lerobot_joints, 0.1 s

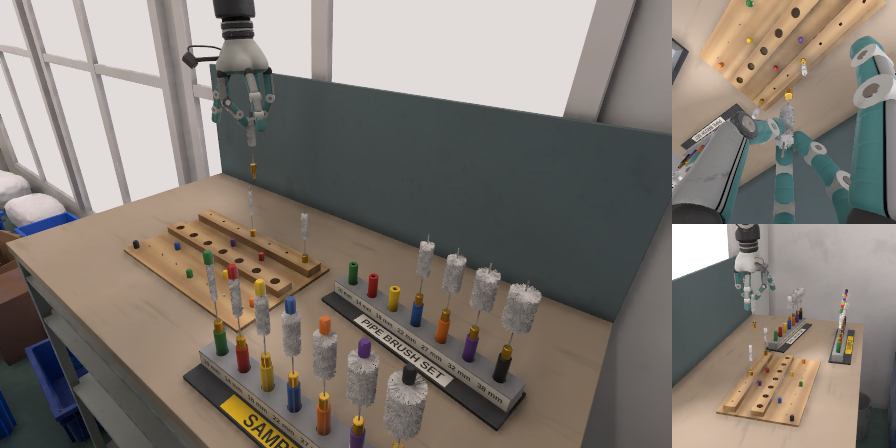R joints -31 41 71 -6 70 27, 623 312 316, 1 -11 -99, 99 11 0, 11, tips 0 -13 146, 92 -30 144, 8 11 147, -8 11 146, -90 -29 145. Torso joints 841. Base. Camera 288 -454 517, 52 71 -47, 81 -58 2
{"j1.pos": -31.2, "j2.pos": 41.4, "j3.pos": 71.0, "j4.pos": -6.3, "j5.pos": 70.1, "j6.pos": 27.4, "grip.pos": 7, "thumb_x.pos": 0.0, "thumb_y.pos": -12.7, "thumb_z.pos": 146.0, "index_x.pos": 91.5, "index_y.pos": -29.8, "index_z.pos": 144.2, "middle_x.pos": 8.4, "middle_y.pos": 11.5, "middle_z.pos": 146.8, "ring_x.pos": -7.6, "ring_y.pos": 11.2, "ring_z.pos": 146.4, "little_x.pos": -89.9, "little_y.pos": -29.1, "little_z.pos": 144.9, "t1.pos": 840.7, "forward.pos": 0.0, "left.pos": 0.0, "turn_left.pos": 0.0}

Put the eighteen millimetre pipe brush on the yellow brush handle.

{"j1.pos": -26.5, "j2.pos": 39.0, "j3.pos": 75.3, "j4.pos": -6.8, "j5.pos": 68.0, "j6.pos": 23.1, "grip.pos": 0, "thumb_x.pos": 0.0, "thumb_y.pos": 10.8, "thumb_z.pos": 129.2, "index_x.pos": 89.7, "index_y.pos": -29.1, "index_z.pos": 144.7, "middle_x.pos": -5.0, "middle_y.pos": -7.8, "middle_z.pos": 131.7, "ring_x.pos": 4.4, "ring_y.pos": -6.8, "ring_z.pos": 132.4, "little_x.pos": -88.5, "little_y.pos": -29.4, "little_z.pos": 145.6, "t1.pos": 840.7, "forward.pos": 0.0, "left.pos": 0.0, "turn_left.pos": 0.0}
